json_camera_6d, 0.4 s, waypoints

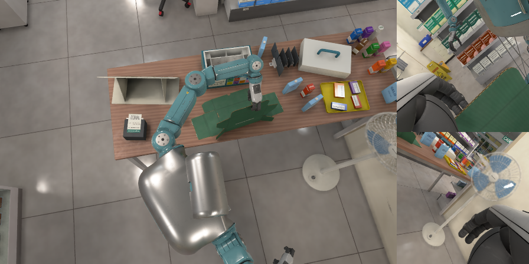R 401 598 1246, 12 18 98, 72 -69 4, 60, tips 15 9 124, 21 84 125, 4 84 126. L 271 -144 1308, 1 36 93, -29 -89 35, 40, tips 15 -19 124, 21 -74 125, 4 -74 125. Base. Camera 2278, 0 -30 -96
{"right": {"position": [0.401, 0.598, 1.246], "rotation": [-0.684, -0.697, 0.215, 0.718, -0.695, 0.035], "gripper": 0.060, "thumb": [0.015, 0.009, 0.124], "index": [0.021, 0.084, 0.125], "middle": [0.004, 0.084, 0.126]}, "left": {"position": [0.271, -0.144, 1.308], "rotation": [-0.957, 0.273, -0.093, -0.289, -0.893, 0.346], "gripper": 0.040, "thumb": [0.015, -0.019, 0.124], "index": [0.021, -0.074, 0.125], "middle": [0.004, -0.074, 0.125]}, "base": [0.000, 0.000, 0.000]}

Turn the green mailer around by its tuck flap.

{"right": {"position": [0.401, 0.598, 1.245], "rotation": [-0.684, -0.697, 0.216, 0.718, -0.695, 0.033], "gripper": 0.060, "thumb": [0.015, 0.009, 0.124], "index": [0.021, 0.083, 0.126], "middle": [0.004, 0.085, 0.125]}, "left": {"position": [0.272, -0.137, 1.326], "rotation": [-0.957, 0.275, -0.092, -0.290, -0.893, 0.345], "gripper": 0.040, "thumb": [0.015, -0.021, 0.124], "index": [0.021, -0.073, 0.125], "middle": [0.004, -0.074, 0.125]}, "base": [0.000, 0.000, 0.000]}
